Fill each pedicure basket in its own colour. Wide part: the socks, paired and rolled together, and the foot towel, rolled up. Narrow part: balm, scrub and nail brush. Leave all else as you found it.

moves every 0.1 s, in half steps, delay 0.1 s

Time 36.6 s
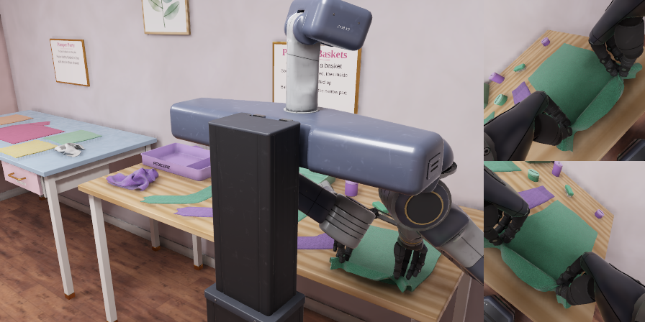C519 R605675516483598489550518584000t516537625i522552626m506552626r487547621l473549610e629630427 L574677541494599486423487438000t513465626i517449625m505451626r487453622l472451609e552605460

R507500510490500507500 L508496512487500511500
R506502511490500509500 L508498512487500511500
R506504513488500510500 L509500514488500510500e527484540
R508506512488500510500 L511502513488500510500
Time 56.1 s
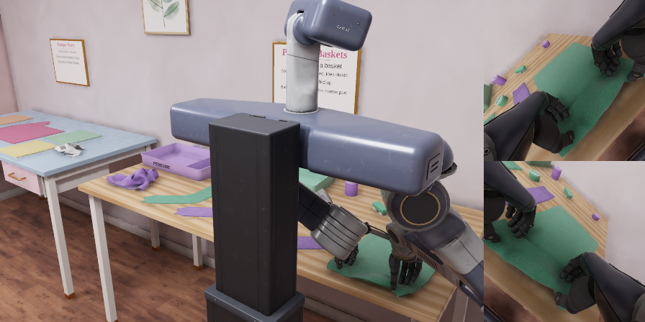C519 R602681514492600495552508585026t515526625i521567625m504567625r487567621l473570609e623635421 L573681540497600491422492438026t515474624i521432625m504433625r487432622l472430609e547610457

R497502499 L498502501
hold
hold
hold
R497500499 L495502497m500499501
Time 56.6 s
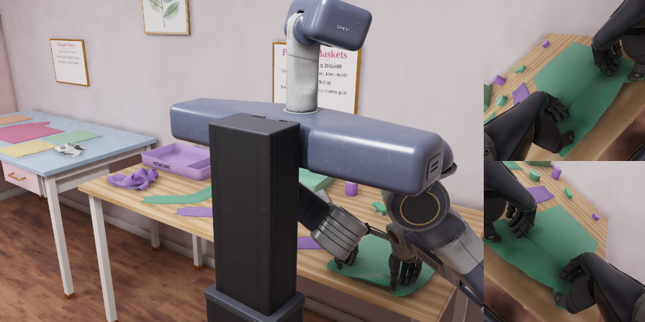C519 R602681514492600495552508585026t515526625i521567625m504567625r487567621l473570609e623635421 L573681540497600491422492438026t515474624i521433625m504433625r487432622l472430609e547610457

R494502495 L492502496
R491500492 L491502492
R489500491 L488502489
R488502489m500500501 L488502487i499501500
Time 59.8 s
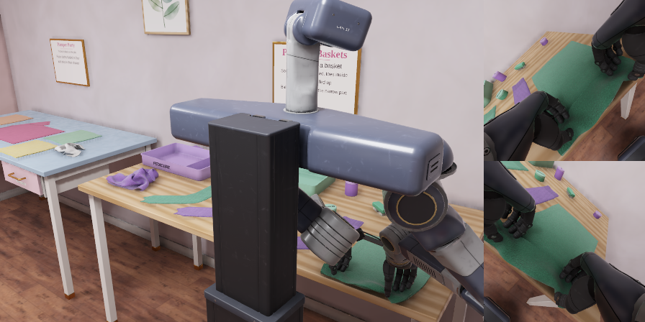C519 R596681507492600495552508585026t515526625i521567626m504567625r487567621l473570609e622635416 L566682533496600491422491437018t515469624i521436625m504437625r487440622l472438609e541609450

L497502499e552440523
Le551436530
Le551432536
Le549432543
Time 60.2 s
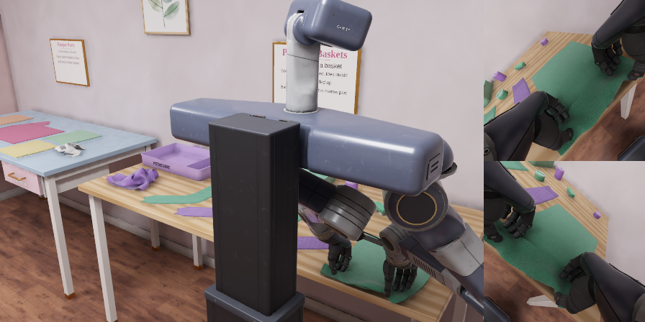C519 R596681507492600495552508585026t515526625i521567626m504567625r487567621l473570609e622635416 L566682533496600491422491437018t515469624i521435625m504437625r487441622l472439609e550597454

Rt500501500i500499500m501500500l500499500 Le544436545
R497496499t500505499i500497499m500499500r500494500l500494500 L497498499r500499500e528456535
R497492499502498499500t501511497i500494498m500497499 L495492497t500502500m500499500r500497500l500497500e511476513
R496484499504496499500t501516496i500492498m500496499l500495500 L494486495501498497500t500503500m500498500r500494500l500494500e498486494
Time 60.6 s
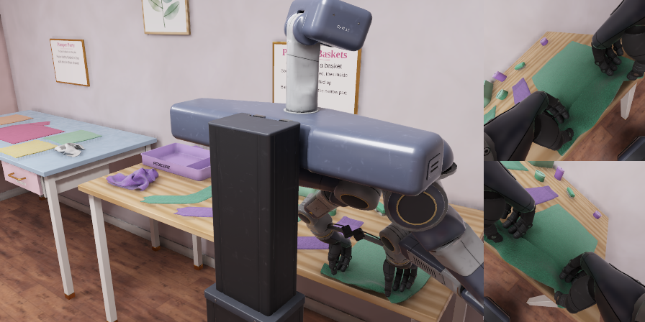C519 R596681507492600495552508585025t515527624i521566625m504567625r487567621l472569609e622635416 L566681533496600491423492437018t515469624i521435625m504437625r487441622l472439609e558585462

R495478497505496496500t501512497 L494480494505496494500r500494500l500494500e490488482
R492482496505498496500t500506499r500499500l500498500 L491480492505496494500r500496500
R491490492506498494500t500500501m500499500r500498500l500498500 L489486493505498496500
R491494490506498494500t500497501i500500501r500497500l500497500 L491494490506500494500
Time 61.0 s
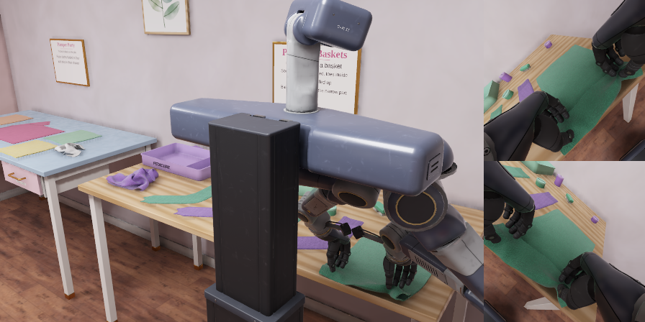C519 R596677506494600499550504587005t516541621i521559624m504563624r487561621l472563609e623634414 L565677531500600494424496435022t515471624i521435625m504435625r487434622l472433609e557582459

R491498492506500494500t500496502 L491498490508500493500
R489498491506500494500t499495502i500501501r500498500l500498500 L491500490506500494500
R489498491507500496500t499490502i500506501m500502501r500507500l500507500 L489500491506500494500
R491504492507500496500 L489504491506500494500
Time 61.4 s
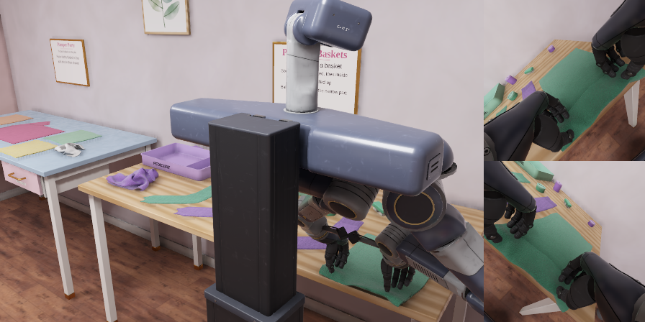C519 R594677504499600504549497587010t515536624i521560625m504563624r487559621l472560609e623633412 L564677529504600499424502435022t515471624i521435625m504435625r487434622l472433609e551586453

R494506494505500496500m500502501 L493506492505500496500
hold
hold
hold
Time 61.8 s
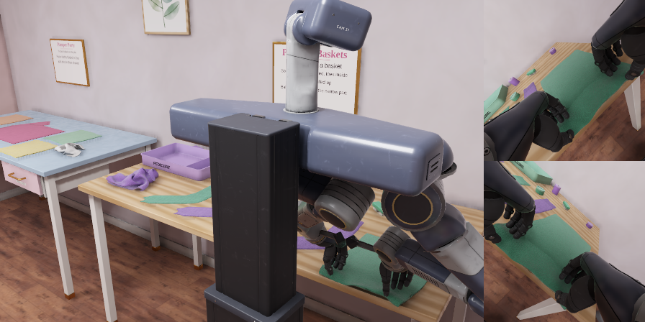C519 R594678503500600507549493587021t515529624i521565626m504565625r487566621l472568609e623632410 L563678528506600502424506436022t515472624i521435625m504435625r487434622l472433609e547589449

hold
R497500499 L497502499
R497502499 L497504499
R498504501 L498504501
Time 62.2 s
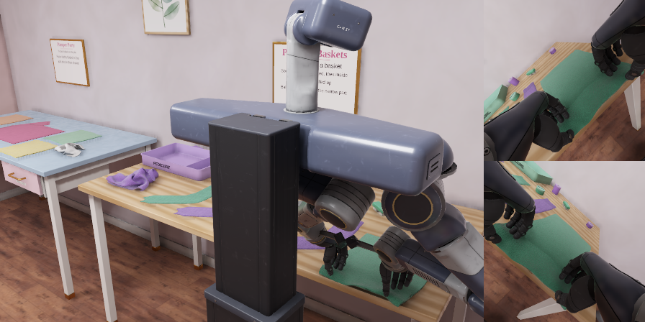C519 R594678503500600507549494587021t515529624i521565626m504565625r487566621l472568609e623632410 L563678528506600502424506436022t515472624i521435625m504435625r487434622l472433609e547589449

R498504501 L498504501
R496502501 L498504501
R498502501
R497504499 L496502499
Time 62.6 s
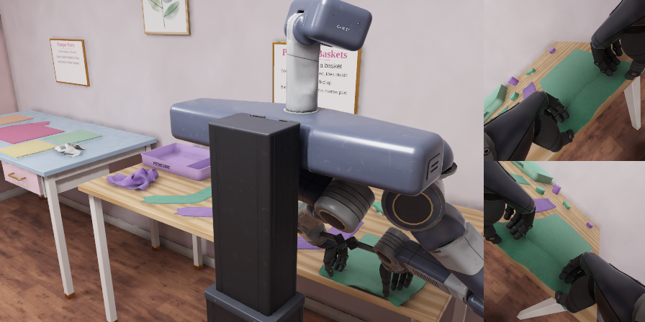C519 R594679503500600507549494587021t515529624i521565626m504565625r487566621l472568609e622632410 L563679528506600502424506436022t515472624i521435625m504435625r487434622l472433609e547590449

hold
hold
L498500501
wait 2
R496500499505500496500 L496500495505500496500
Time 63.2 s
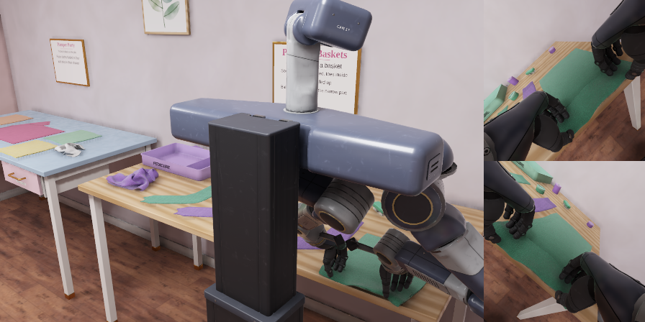C519 R594679503500600507549494587021t515529624i521565626m504565625r487566621l472568609e622632410 L563680528506600502424506436022t515472624i521435625m504435625r487434622l472433609e547591449

R495502497508500491500 L493500492510500491500
R494502494510500491500 L491500490512500490500e460522473
R492500494510500491500 L489500493510500493500e468514479
R494500495512500490500 L492500494508500493500
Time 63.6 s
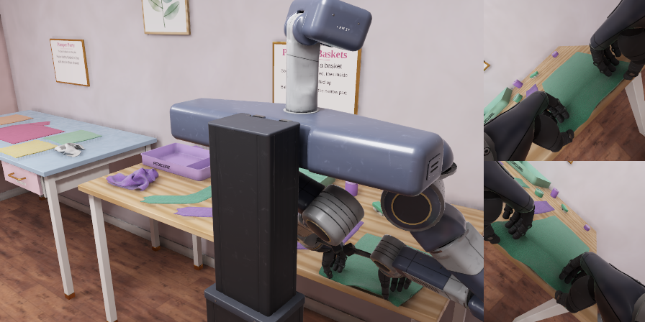C519 R593680503506599513549486586021t515529624i521565626m504565625r487566621l472568609e622632408 L562680527511599508424514436022t515472624i521435625m504435625r487434622l472433609e541594444

R495504497510500491500 L495500497506500494500
R492514496506500494500e526486521
R493518498506500494500e549472547 L496500499
Re536478539
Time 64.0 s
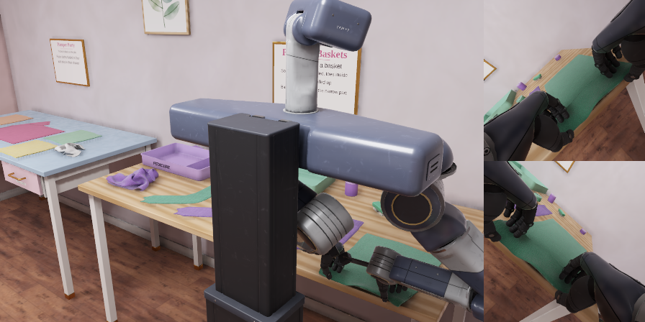C519 R592681502511597519548477585021t515529624i521565626m504565625r487566621l472568609e624630409 L562680526515598512425519437022t515472624i521435625m504435625r487434622l472433609e535597441

hold
hold
R497500499
hold
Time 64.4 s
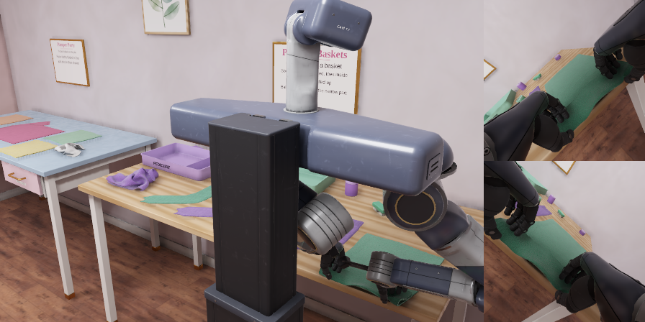C519 R593682502513597521547476585021t515529624i521565625m504565625r487566621l472568609e628628414 L562680527515598512425519437022t515472624i521435625m504435625r487434622l472433609e535597440

hold
hold
R498500501 L498500501
L498502501
R498502501
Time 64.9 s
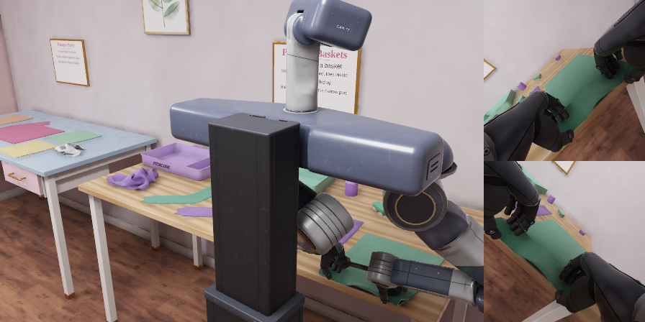C519 R593683502513597521547476585021t515529624i521566625m504565625r487566621l472568609e628628414 L562680527515598512425519437022t515472624i521435625m504435625r487434622l472433609e535597441

hold
Rm499501500
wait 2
Le493506498
Rt500505500i500495500m500495500r500496500l500495500 Lt500495500i500503500m500505500r500505500l501505500
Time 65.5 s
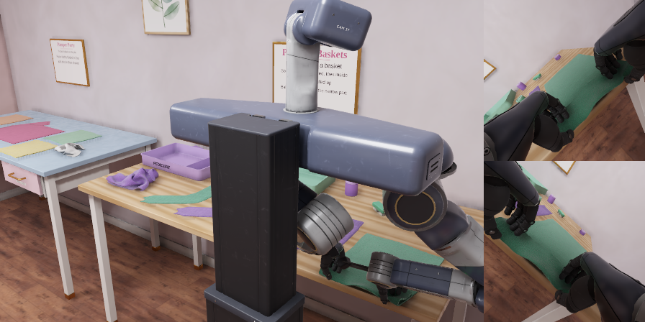C519 R593683502513597521547476585022t515529624i521565625m503565625r487566621l472568609e628628414 L562680527515598512425519437022t515472624i521435625m504435625r487434622l472433609e535597441

hold
Ri500494500r500496500l500495500 L497500499t500495500i500504500m500505500r500505500l500505500
R497502499t500505500i500494500m501495500r500496500l500495500 Lt500496500i500504500m500505500r500506500l500505500
Rt500505500i500493500m501494500r500496500l500495500 Lt500496500m500505500r500505500l500504500
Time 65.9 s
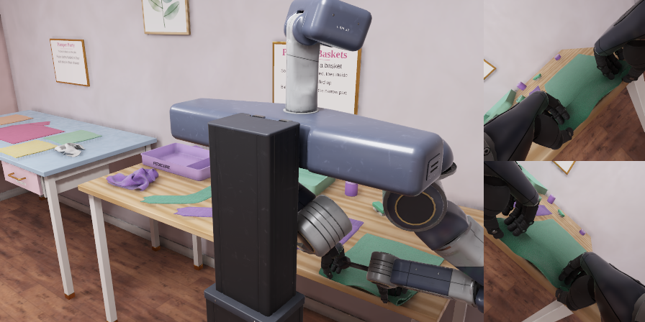C519 R593683503513597521547476585015t515532624i521562626m503562625r487562621l472563609e628628414 L562680527515598512425519437013t515467624i521438625m504440625r487439622l473437609e534598440

Rt500505500i500492499r500496500l500495500 Lt500496500i500504500m500505500r500506500l500505500
Rt500507499i500491499m500493499r500495500l500495500 Lt500496500i500504500m500505500r500506500l500505500
Rt501508499i500490498m500498498r500496500l500495500 Lt500496500m500505500r500506500l500505500
Rt501505499i500495499m500497499r500493500l501494500 Lt500496500i500504500m500505500r500506500l500505500
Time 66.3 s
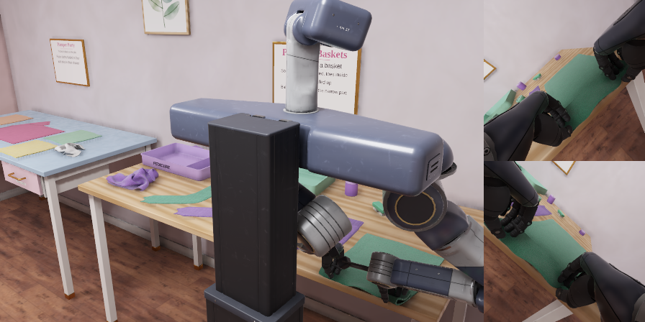C519 R593683502513597521547475585010t514534625i521557627m504559627r487557621l472557609e628628413 L562680527515598512425519437004t515463624i521442625m504445625r487445622l472443609e534598440

Rt502514496i499491497m500494498r500493500l501495500 Lt500496500i500504500m500506500r500506500l500505500
Rt502522492i498487495m500492498r500494500 L498500501t500495500i500504500m500505500l500505500
R497502499t503527489i498484493m500491496 L498502501t500495500i500505500
Rm501492496l500499500 Lt500495500i500505500
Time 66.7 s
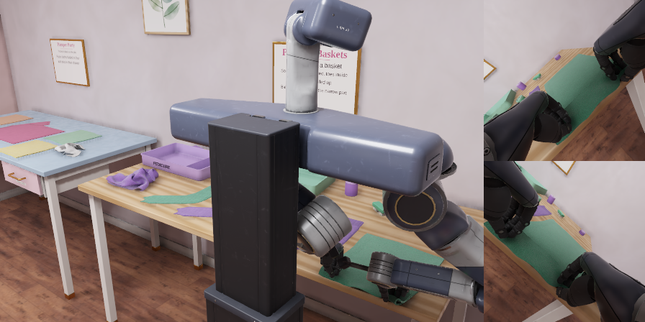C519 R593682502513597521547475585003t515538625i521554626m504557626r487550622l473551609e628628413 L562680527515598512425519437000t515459625i521446625m504452626r487453622l472449609e534598440

Ri499486494 Lt500494499i500506499
R498502501 Lt500495498i500504499m501502499
Lt501486496i500509497m501504498
Lt502478492i499512495m501506497
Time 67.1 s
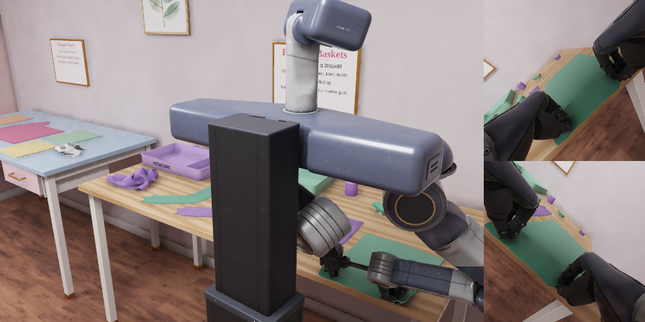C519 R593682502513597521547476585000t515540624i520554626m504556625r487549622l473550609e628628413 L562681527515598512425519437000t515458625i521448626m504452626r487453622l472451609e534598440

Lt503472489i498515494m501508496
hold
Lt503475489
Li501517493
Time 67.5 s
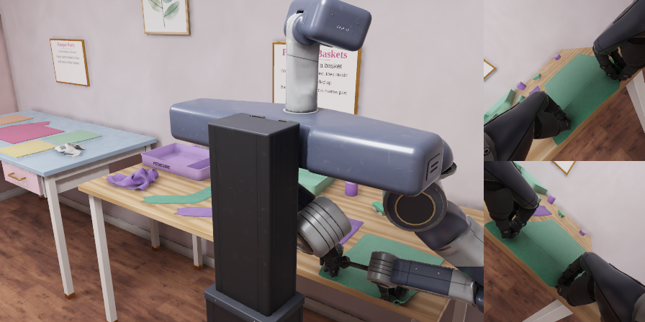C519 R593682502513597521547476585000t515540624i520554626m504556625r487549622l473550609e628628414 L562681527515598512425519437000t514455625i518447626m505453626r487453622l472451609e534598440

hold
hold
hold
R500500500
hold
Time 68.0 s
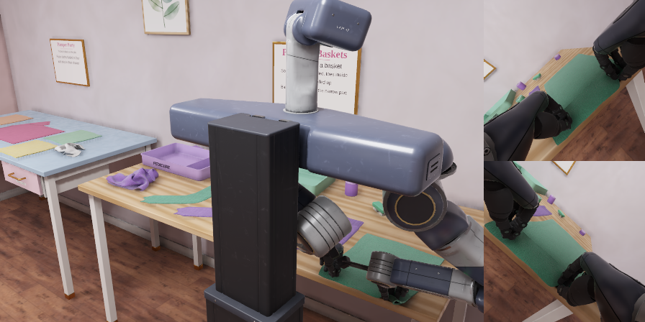C519 R593682502513597521547476585000t515540624i520554626m504556625r487549622l473550609e628628414 L562681527515598512425519437000t515454625i522448626m505453626r487453622l472451609e534598440

R498502501r500499500
hold
hold
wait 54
L498492501498500501500t502478490i497515494m500507496r500499500l500499500
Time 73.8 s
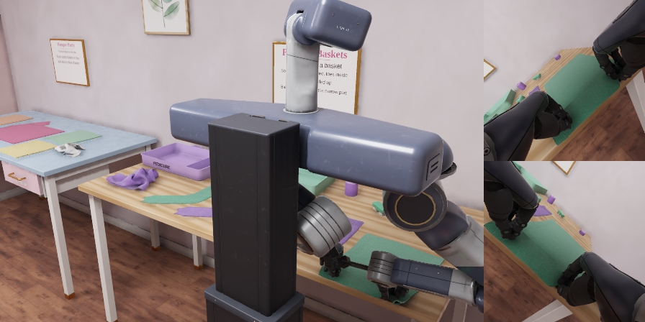C519 R593682502513597521547476585000t514540624i520554626m504556625r487549622l473550609e628628414 L562681527515598512425519437000t515454625i522448626m505453626r487453622l472451609e534598440

L498484501495500504500t501489495i498506497m499499498r500493500l499494501
L498482501493500504500t500508499i499494499m499490500r499485500l499486501
L499484503495500504500t500517500i500492498m499482499r499483500l500484500
L499490503t500518500i500487500r501487500
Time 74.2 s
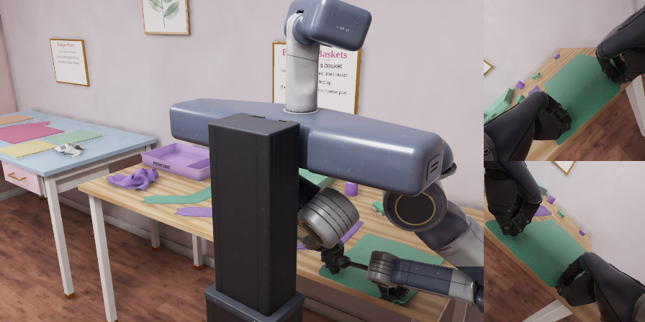C519 R593682502513597521547476585000t514540624i520554626m504556625r487549622l473550609e628628414 L562678526512599508424515436000t515456624i521445626m504447625r487444622l471442610e538594442

Li500490501r501492500l501494499
Li500494500m500496500l501496500
hold
hold
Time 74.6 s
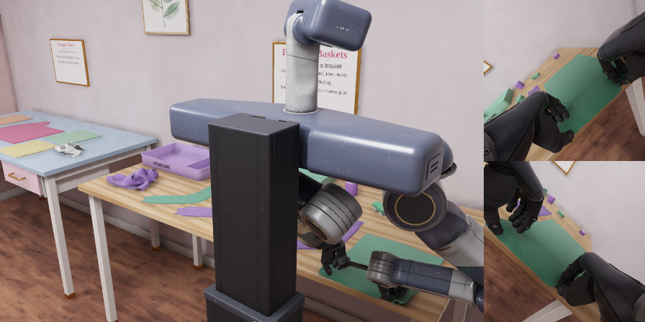C519 R593682502513597521547476585000t514540624i520554626m504556625r487549622l473550609e628628414 L562677527512599508424514436023t515472624i521434625m504434625r488433622l472433609e539592443

Le489508493
Le474520485
Le468526485
hold
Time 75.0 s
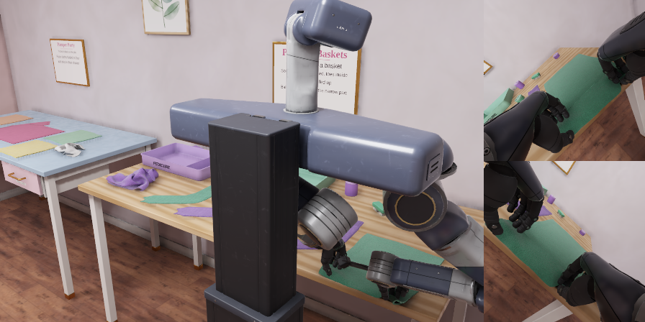C519 R593682502513597521547476585000t514540624i520554626m504556625r487549622l473550609e628628414 L562677527512599508424514436024t515473624i521434625m504434625r488433622l473432609e537594441

hold
hold
L494482514e527484512
L490462528e550474530
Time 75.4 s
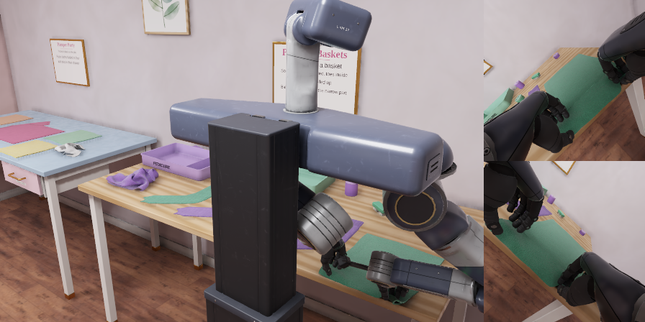C519 R593682502513597521547476585000t514540624i520554626m504556625r487549622l473550609e628628414 L562677527512599508424514436024t515473624i521434625m504434625r488433622l473432609e534596440

L488454535
L488456535
L488456533
L487460531
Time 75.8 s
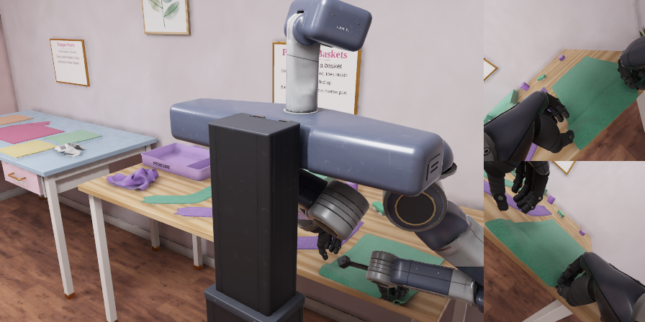C519 R593682502513597521547476585000t514540624i520554626m504556625r487549622l473550609e628628414 L560667535511599508424514436024t515473624i521434625m504434625r488433622l473432609e544592446

L492476519e526488523
L496492508498500501500e514490510
R497502499 L498498501e504496499
hold
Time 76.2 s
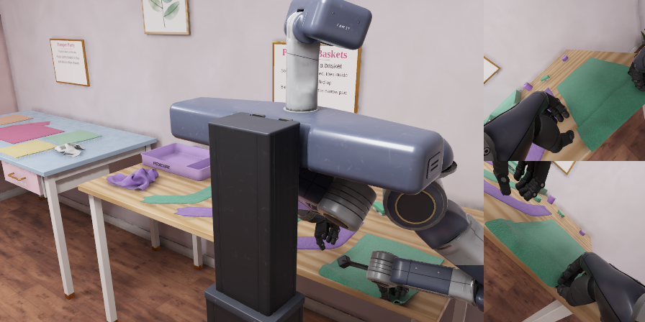C519 R593682502513597521547476585000t514540624i520554626m504556625r487549622l473550609e628627414 L559663538511599507424513436024t515473624i521434625m504434625r488433622l473432609e549590451

L497500499
hold
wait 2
L499498503503502501500
L500496506
